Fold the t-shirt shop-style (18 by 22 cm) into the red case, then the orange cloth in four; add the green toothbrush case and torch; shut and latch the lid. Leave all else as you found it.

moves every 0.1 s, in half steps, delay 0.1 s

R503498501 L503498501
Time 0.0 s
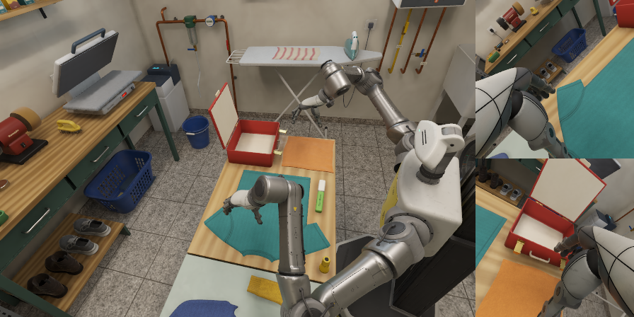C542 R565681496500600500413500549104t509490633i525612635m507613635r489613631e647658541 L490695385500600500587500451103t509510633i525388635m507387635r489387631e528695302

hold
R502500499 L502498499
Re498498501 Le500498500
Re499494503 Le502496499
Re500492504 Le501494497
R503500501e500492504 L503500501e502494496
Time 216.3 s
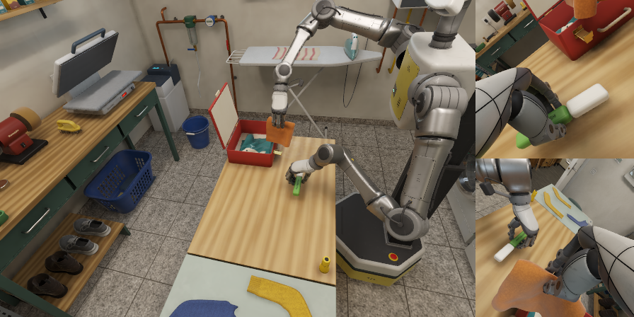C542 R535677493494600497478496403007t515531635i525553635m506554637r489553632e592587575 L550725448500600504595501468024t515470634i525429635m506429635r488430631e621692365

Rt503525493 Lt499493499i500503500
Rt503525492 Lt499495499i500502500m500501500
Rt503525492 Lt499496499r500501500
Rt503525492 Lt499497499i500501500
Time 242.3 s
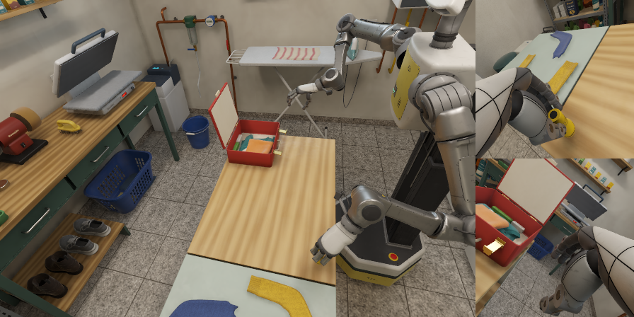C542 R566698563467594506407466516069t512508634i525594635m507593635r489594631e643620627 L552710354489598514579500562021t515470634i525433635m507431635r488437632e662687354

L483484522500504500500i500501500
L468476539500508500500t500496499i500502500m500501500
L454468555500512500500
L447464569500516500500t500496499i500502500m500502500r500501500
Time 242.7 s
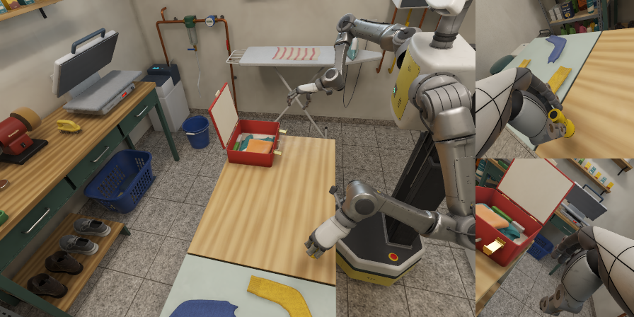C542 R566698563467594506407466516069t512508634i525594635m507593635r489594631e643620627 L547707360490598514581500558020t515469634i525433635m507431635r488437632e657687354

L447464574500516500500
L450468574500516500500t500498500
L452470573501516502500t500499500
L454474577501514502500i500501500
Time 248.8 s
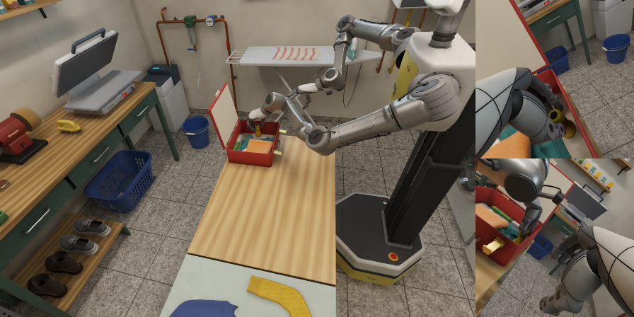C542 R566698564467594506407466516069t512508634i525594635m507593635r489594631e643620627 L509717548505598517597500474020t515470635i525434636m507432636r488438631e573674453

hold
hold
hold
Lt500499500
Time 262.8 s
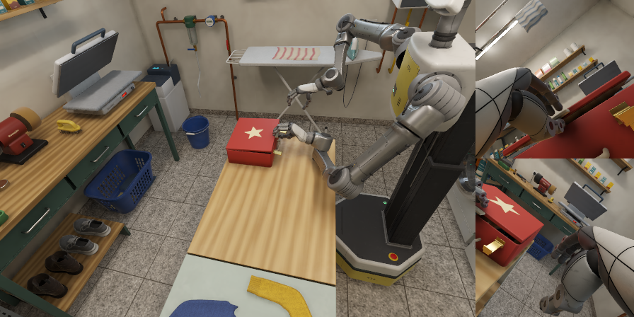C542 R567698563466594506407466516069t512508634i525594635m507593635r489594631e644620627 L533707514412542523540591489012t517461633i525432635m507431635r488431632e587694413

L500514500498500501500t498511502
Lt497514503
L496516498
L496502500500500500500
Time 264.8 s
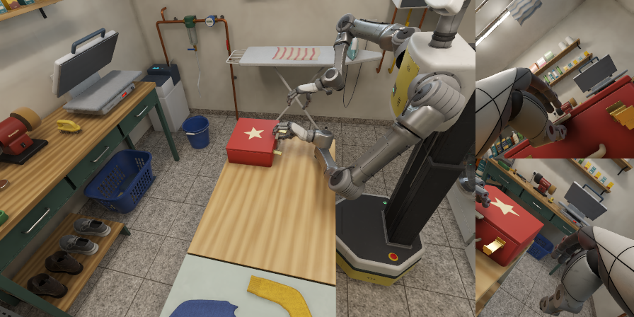C542 R566698564467594506407466516069t512508634i525594635m507593635r489594631e644620627 L535708514417551522550586486034t514475634i525424635m507424635r488423632e589695412

L514492491492498469500t498509500i500489500m500489500r500489500e498500497
R504500491 L516488488493500474500t499506500i500491500m500492500r500492500
R509502480501498497500 L520488483494502480500i500495500
R514508470500498493500 L526490474493504478500
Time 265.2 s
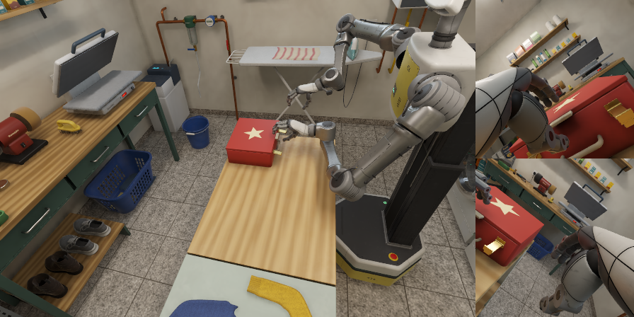C542 R567698563467594506407466516069t512508634i525594635m507593635r489594631e643621627 L538707513430569519566573482061t512488634i525410635m507410635r488410632e589695411

R517512459499496491500 L531488466493504474500
R518516453499496491500 L532490461491504470500
R518516451499496491500e463518483 L535492459491506470500e500494469
R517518452499498491500e461520480 L536496456490506473500e498490466
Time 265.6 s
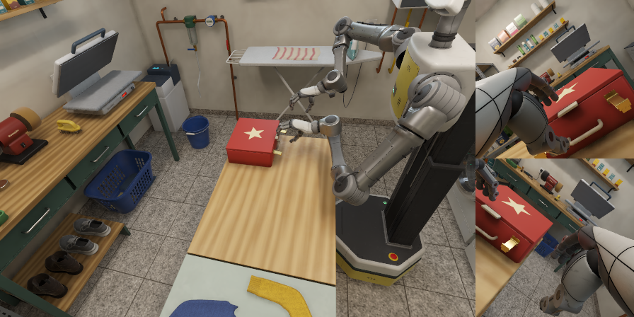C542 R570700556472596504405471514069t512508634i525594635m507593635r489594631e639624625 L544706507445581517578558476065t512490634i525409635m507409635r488408632e591695405

R516518450500498493500e458522479 L536500456491506478500
R516520450498496494500 L535504454491506478500
R516522450498496494500 L534508453491506478500
R515524448500496493500 L535514450492508479500
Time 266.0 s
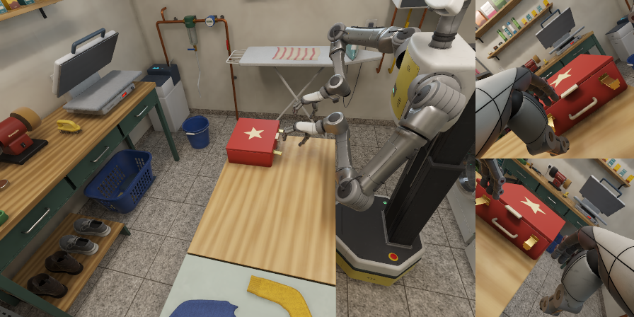C542 R573705545477597503403477512069t512508634i525594635m507593635r489594631e631629620 L552706497461591514586541469065t512490634i525409635m507409635r488408632e591694397

R514524447500496493500e457532466 L533518448492508479500
R512524448500498493500e457528466 L533522448491506478500
R512526448499498491500e460530464 L532524449492506479500
R510524456e468528468 L528524454494506483500
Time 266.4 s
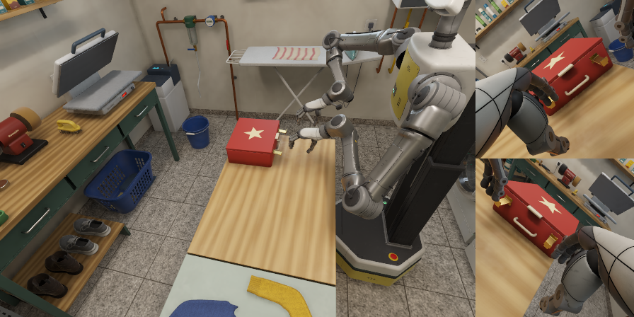C542 R576710535482598502402482510069t512508634i525594635m507593635r489594631e622636613 L560710487477597510589525462065t512490634i525409635m507409635r488408632e594692387

R507518467500498496500 L523518464494504487500
R506510480 L513510480496502490500
hold
hold
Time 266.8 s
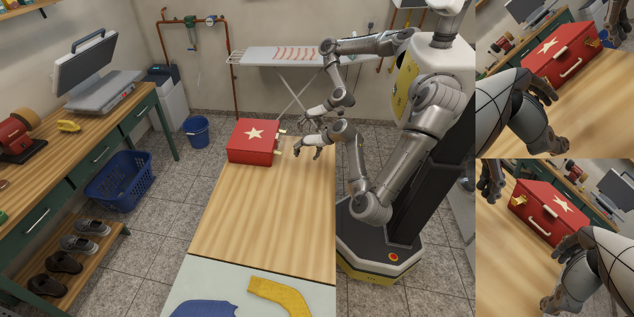C542 R578715527486599502401486509069t512508634i525594635m507593635r489594631e617641608 L565714479487599506590515458065t512490634i525409635m507409635r488408632e597689379

hold
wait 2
R503498501
L504500502
hold
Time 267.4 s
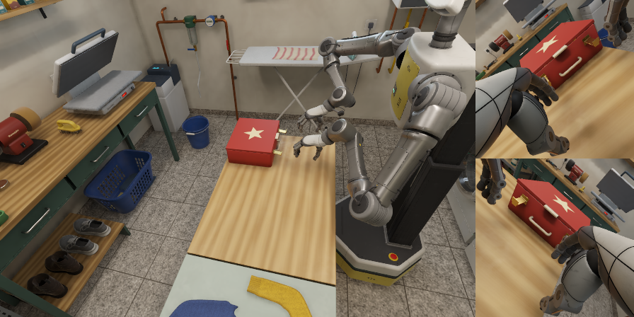C542 R578715527486599502401486509069t512508634i525594635m507593635r489594631e617641608 L565715479488599506590514458065t512490634i525409635m507409635r488408632e597689379

hold
hold
Lt500499501i500498500
Lt502487502i501484498m500491501r500497500
Lt507456498i502460489m500471501r499487499
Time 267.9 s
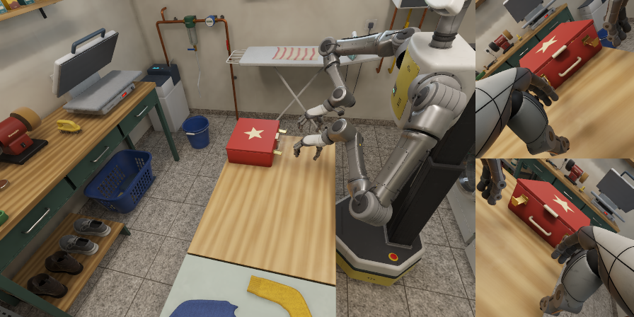C542 R578715527486599502401486509069t512508634i525594635m507593635r489594631e617641608 L565715479488599506590514458065t512489634i525407635m507408635r488408632e597690380

Lt513430485i503450478m499450492r497463494
Lt515425469i503456472m498445480r494447481
Lt512447468i502477482m498463480r494458479
Lt506476482i501491491m499483487r496476482
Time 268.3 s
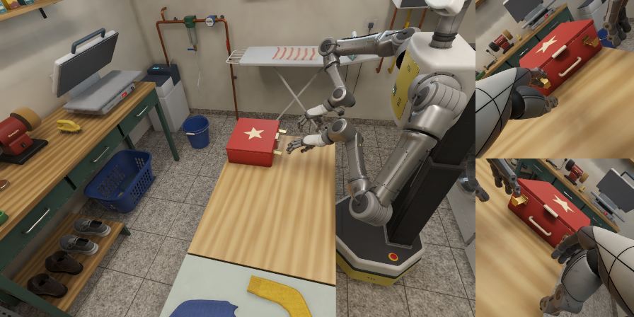C542 R578715527486599502401486509069t512508634i525594635m507593635r489594631e617641608 L565715479488599506590514458050t524423623i528355615m506357628r485369625e597690380

Li500498497m500491491r498490490
Lt501496496m500494494r499495494
Rt500501500i500502500 Lm500495496
Rt502514502i501513499m500509501r500503500 Lm500498498r500499499
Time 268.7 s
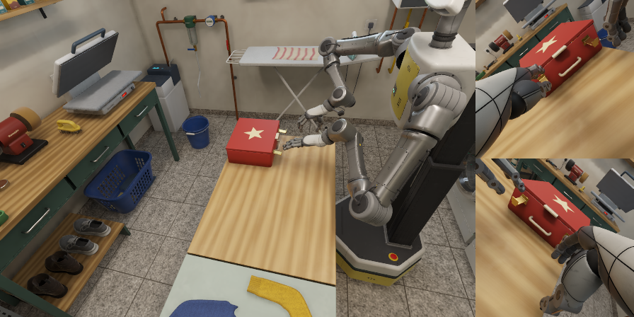C542 R578715527486599502401486509069t512508634i525594635m507593635r489594631e617641608 L565715479488599506590514458040t530397603i529346605m505336611r481345606e597690380

Rt508545499i502531492m499526501r499516499
Rt513571486i503551475m499549492r497536493
Rt515576469i502541476m498554480r494545485
Rt512555467i501522485m499537480r494542477
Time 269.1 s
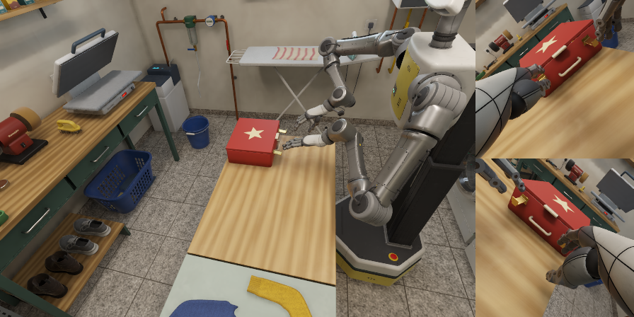C542 R578715527486599502401486509056t521564630i528637620m506634633r487622628e617641608 L565715479488599506590514458039t530395601i529346605m505335610r481344605e597690380

Rt506526479i501510491
Ri501506494m500510490
Rt501503497r499504496
R502500499 L503504501
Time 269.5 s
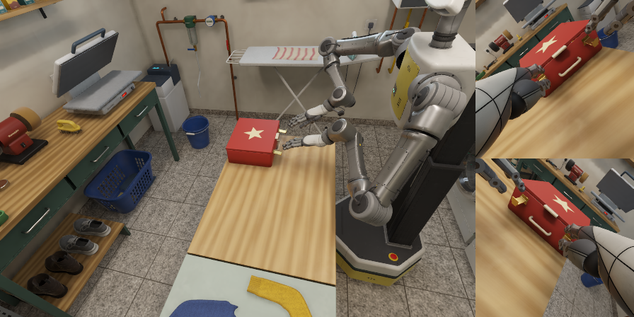C542 R578715527486599502401486509040t530603603i529654606m505663613r481655607e617641608 L565715479488599506590514458039t530395601i529346605m505334610r481344605e597690380

R501504497499500503500 L504514502500500504500
R500514496500500504500r500502498 L507526503502500506500e512506497
R502530496500500507500 L510536501504500507500e520508490
R505542497501500509500 L509544499504500507500
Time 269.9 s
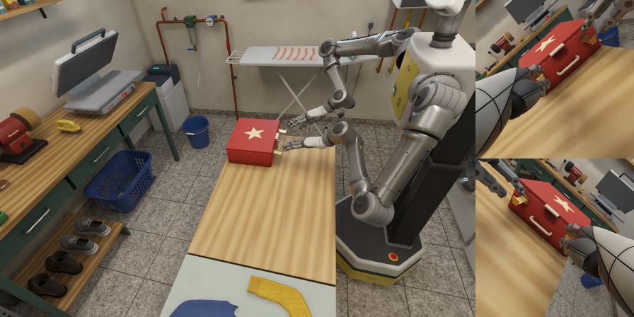C542 R577717527484599502402484509040t530604601i529655605m505666610r481657605e617643607 L566719480485599507589517459039t530395601i529345605m505334610r481344605e599690379

R506548498502500511500 L504548500504500510500
R503546501502500511500e508536490 L502548499504500510500
R500548500499500510500e507532489 L500548500505500508500
R497544499499500510500 L497544502504500507500
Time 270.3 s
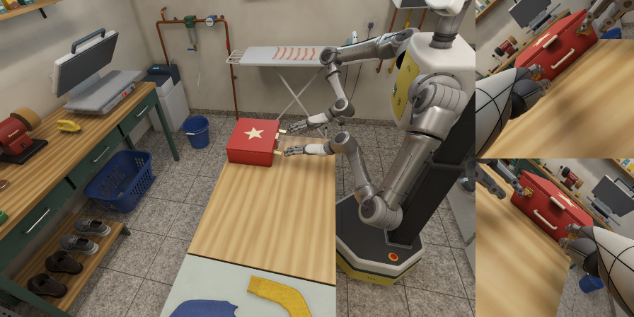C542 R578727527477597503403477508040t530605601i529655605m505666610r481657605e619652605 L566729480479597509588523459039t530395601i529345605m505334610r481344605e605693377

R494536502 L492536503504500507500
R490528504500500504500 L489528502
R486520504 L486520504
R483512503 L482512505
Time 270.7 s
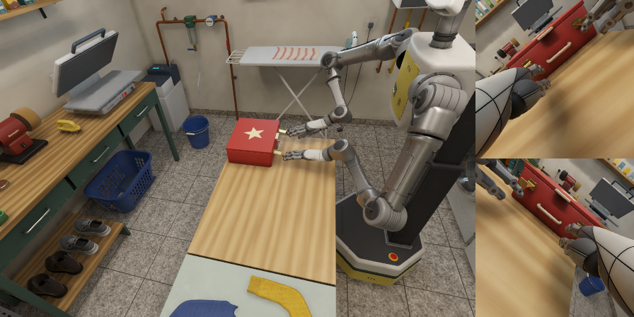C542 R575734527472596503404472508040t530605601i529655605m505665610r481657605e621657604 L564737481475596511587527460039t530395601i529345605m505334610r481344605e609695377

R482506505e492490498 L482506505e483494506
R483500506m499501499 L483500503
R486498504m499501498 L488498503
Rm499501498 L494498502
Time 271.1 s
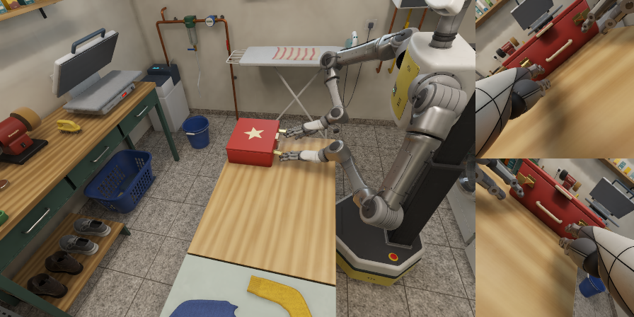C542 R571736528472596503404472508039t530605601i529655605m505665611r481657605e620657603 L560738482475596511587527460039t530395601i529345605m505334610r481344605e606694378

R498496501 L498498501
Rm500501499
R500498500
hold
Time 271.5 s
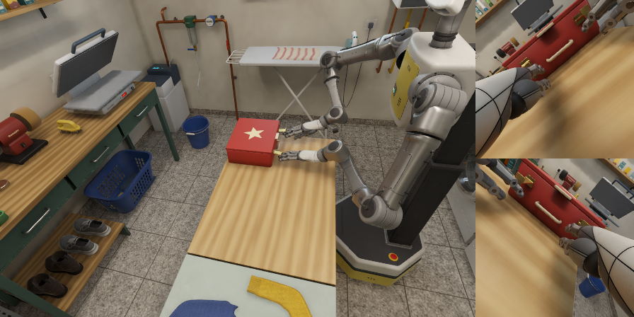C542 R571736529472596503404472509039t530605601i529655605m505665610r481657605e620656603 L559738482475596512587527460039t530395601i529345605m505335610r481344605e606694378

R502496499 L503496501
R503492501 L503490501
R503488501 L500484500
R503486501 L500482500
R503486501 L500482500
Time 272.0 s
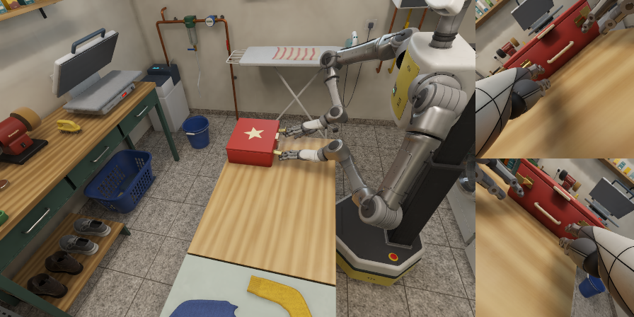C542 R571735529472596503404472509039t530605601i529655605m505665610r481657605e620656604 L559736482475596512587527460038t530395601i529345605m505336612r481344605e605694378

R504488500 L500480500
R503488498 L498480501m500497497
R502486499 L498482501
R500484500e492486503 L500482500m500498498
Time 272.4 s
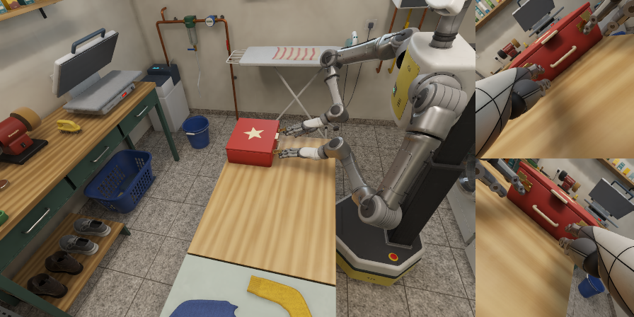C542 R571732529472596503404472509039t530605601i529655605m505665610r481657605e620655604 L559733482475596512587528460038t530395601i529345605m505335611r481344605e605693378

R500484500m500501500 L502482499
R500484500 L500482500m500499499
R500484500 L498482501m500499499e487492501
R498486501m500498502 L498482501e486492500
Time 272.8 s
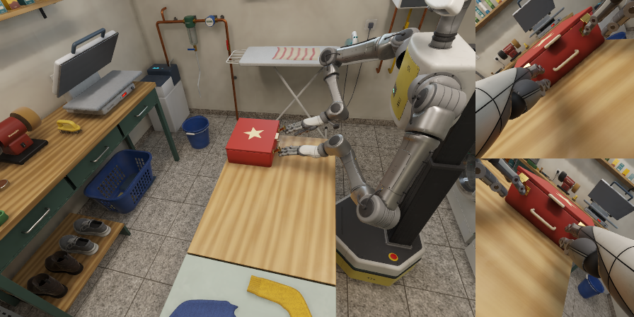C542 R571729529472596503404472509040t530605601i529655605m505666610r481657605e619652605 L559729482475596512587527460039t530395601i529345605m505333609r481344605e603693378

R497486502m500497503 L496484500m500498498
R497486502m500498501 L496486500
R496488500m500502497 L494486502
R494490502m500504496 L494488502m500501501
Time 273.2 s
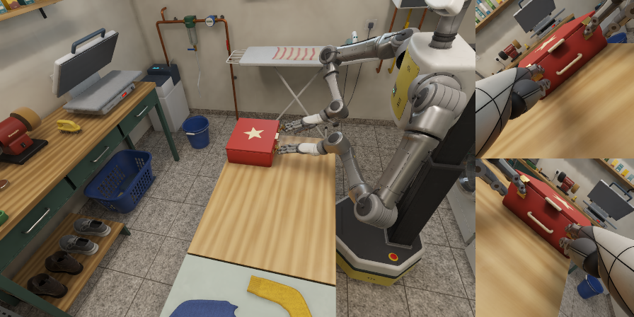C542 R570726529472596503404472509038t530605601i529655605m505662614r481657605e619650606 L557726482475596512587527460040t530395601i529345605m505332608r481344605e601692378

R494490502m500504495 L494488502
R494490502m500503496 L494490502m500500499
R494492502m500503496 L494492502m500499498
R494494502m500502498 L494496502
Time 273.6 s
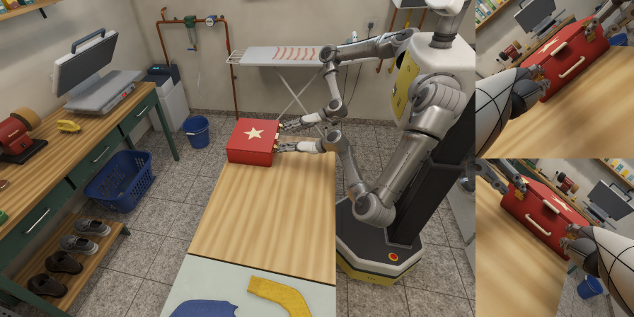C542 R568725529472596503404472509040t530605601i529655605m505666610r481657605e618649606 L556724483475596512587527460038t530395601i529345605m505336612r481344605e599691379

Rm500499501 L498498501
Rm500498502 Lm500496495
Rm500498502
hold
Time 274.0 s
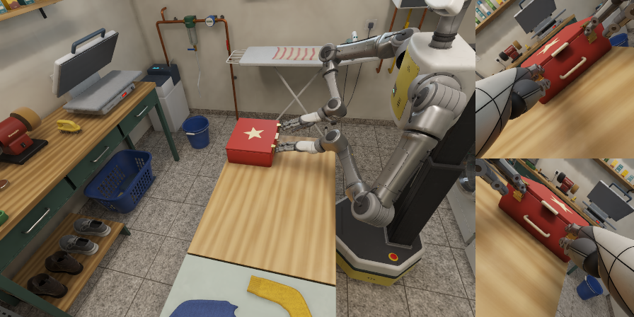C542 R567724530472596503404472509040t530605601i529655605m505666609r481657605e618648606 L555724483475596512587527460038t530395601i529345605m505337613r481344605e599691379

R503498498 L504498500m500498497
R508500497 L508500497
R514500496e499502498 L514500496
R525498494e499502498 L522498493
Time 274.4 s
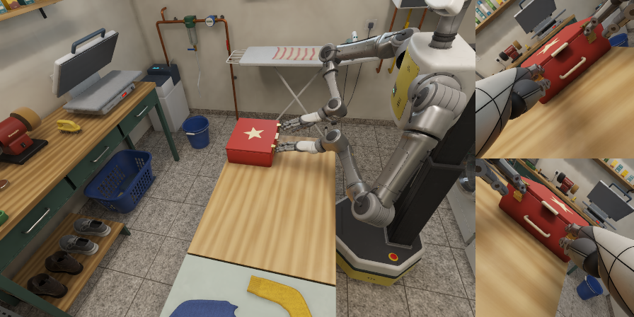C542 R568724530472596503404472509039t530605601i529655605m505665610r481657605e618649606 L555724483475596512587527460038t530395601i529345605m505337613r481344605e599691379

R532496491 L532496491
R542496488501500497500 L542496488499500498500e514502491
R548494486500500496500 L549492488498500497500
R554490485500498496500 L553490486498500497500
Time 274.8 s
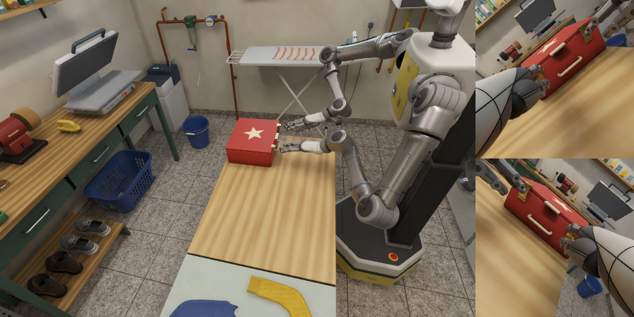C542 R574724528473596503404473509039t530605601i529655605m505665610r481657605e619650606 L562724481476596512587527460037t530395601i529345605m505337614r481344605e603692377

R555490486500500496500e506514498 L555492486497500495500
R554490487501500494500e502512496 L554490485
R548492486501500494500e502514496 L546490487498500497500
R537494488e502514496 L539494490
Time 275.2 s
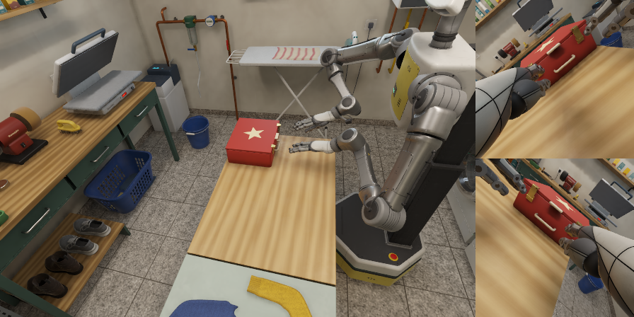C542 R585722525476597502403476508039t530605601i529655605m505665610r481657605e621654606 L573722478478597510588524460037t530395601i529345605m505337614r481344605e608694376

R528496492e502512496 L529498494
R518498495e502506499 L518498495
R512500497 L511498498
R506500498 L506500498
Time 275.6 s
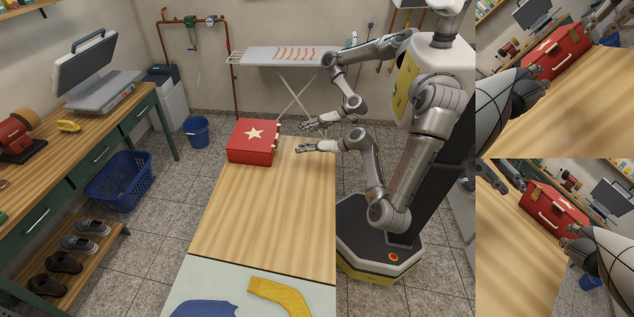C542 R592721523477597502403477508039t530605601i529655605m505665610r481657605e622657605 L579721476479597510588523459037t530395601i529345605m505337614r481344605e611695375

hold
hold
hold
hold
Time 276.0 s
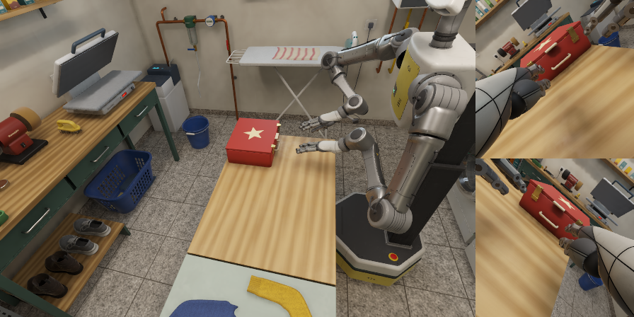C542 R592721523477597503403477508039t530605601i529655605m505665610r481657605e622657604 L580721476479597509588523459037t530395601i529345605m505337614r481344605e612695375

hold
hold
hold
hold
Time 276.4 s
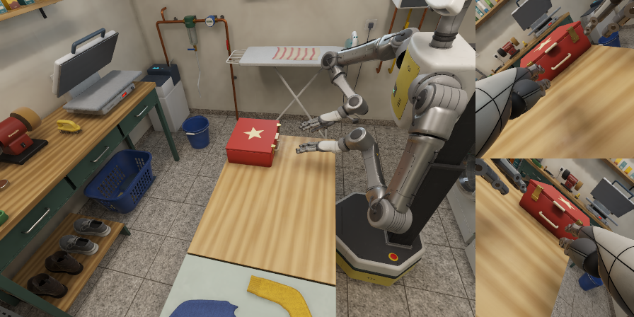C542 R592721523477597503403477508039t530605601i529655605m505665610r481657605e622657604 L580721476479597509588523459037t530395601i529345605m505337614r481344605e612695375

hold
hold
hold
hold
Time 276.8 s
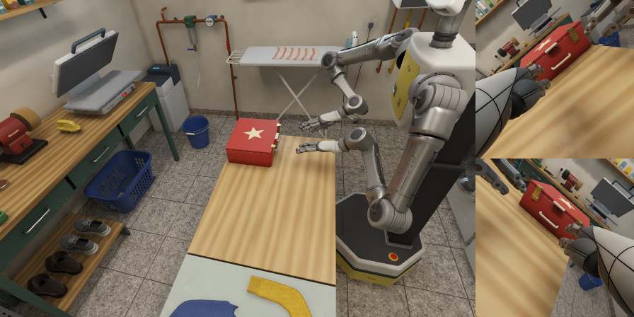C542 R592721523477597503403477508039t530605601i529655605m505665610r481657605e622657604 L580721476479597509588523459037t530395601i529345605m505337614r481344605e612695375

done
